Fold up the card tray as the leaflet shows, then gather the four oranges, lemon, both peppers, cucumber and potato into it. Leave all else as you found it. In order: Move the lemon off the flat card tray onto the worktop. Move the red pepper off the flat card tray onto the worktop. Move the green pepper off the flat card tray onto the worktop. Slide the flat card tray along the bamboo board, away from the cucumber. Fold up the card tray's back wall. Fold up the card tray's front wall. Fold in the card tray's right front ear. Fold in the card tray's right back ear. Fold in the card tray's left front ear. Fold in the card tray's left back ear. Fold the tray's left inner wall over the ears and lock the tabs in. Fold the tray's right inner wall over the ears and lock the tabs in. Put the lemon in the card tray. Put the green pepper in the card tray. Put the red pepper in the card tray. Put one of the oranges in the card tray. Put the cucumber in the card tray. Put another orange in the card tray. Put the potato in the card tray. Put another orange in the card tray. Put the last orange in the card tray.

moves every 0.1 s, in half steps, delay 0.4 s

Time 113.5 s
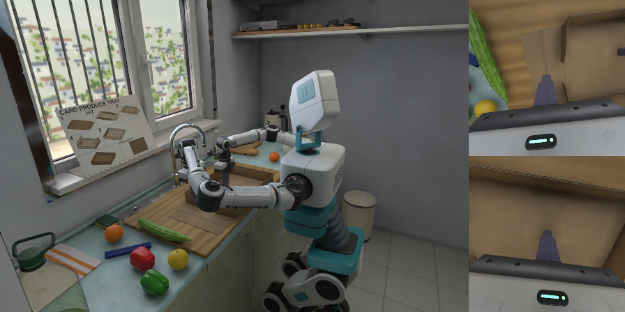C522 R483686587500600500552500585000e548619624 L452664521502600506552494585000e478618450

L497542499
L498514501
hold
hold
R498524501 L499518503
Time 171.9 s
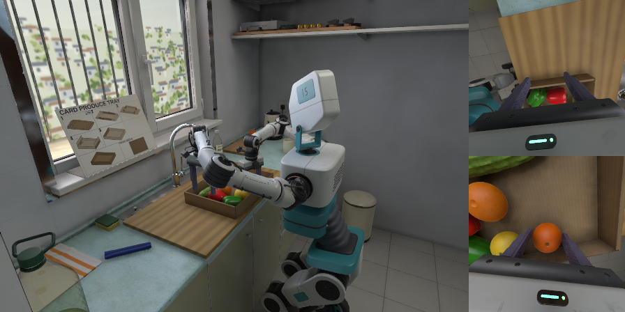C522 R517682580500600500580500560082e563613639 L462652522500600500415500552089e485596451

R514414533499504507500
R529418557500504511500
R549442581504506509500 L501500502
R566466594507506506500e605498547
R571482600508506503500e609508541
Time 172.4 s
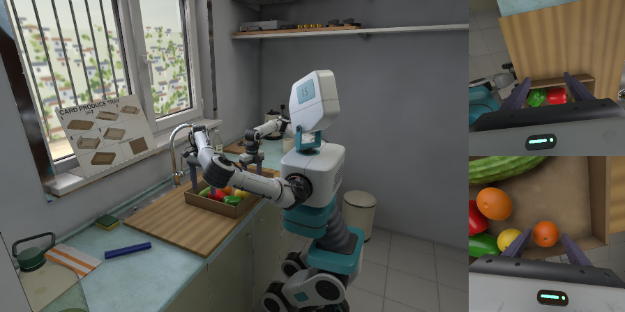C522 R518672582497600500581502559082e566610640 L462652522500600500414500552089e485596451

R573490602509506501503e608518535
R575496601511504500500e607526527
R575498601512504502504e607532518
R574496603512506502500e609538511
R574496603511506500500e605540501
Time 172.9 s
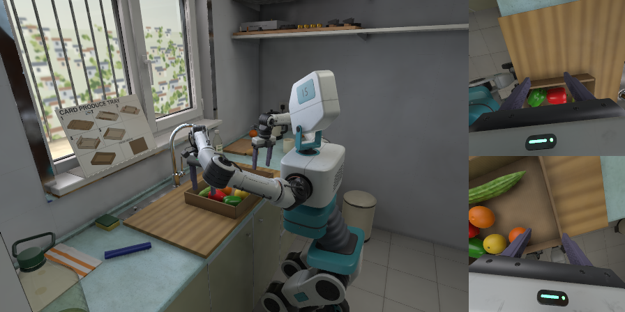C522 R533660606490599504584506555082e591608652 L463652522500600500414500552089e485596451

R576498603511506500500e598540491
R576498603511506500500
R576500603511506500500
R574502603511506500503
R574500603511506500500
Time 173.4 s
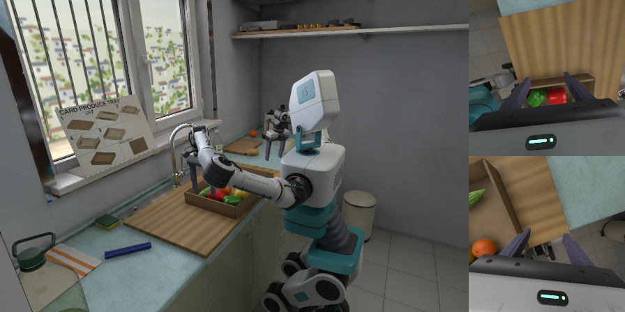C522 R554659633488598513586504551086e622618656 L463652522500600500415500552089e485596451

R576498603508506499500
R576492598503504497500
R571488592498504496500
R558496575494504496500
R543504556494502496500
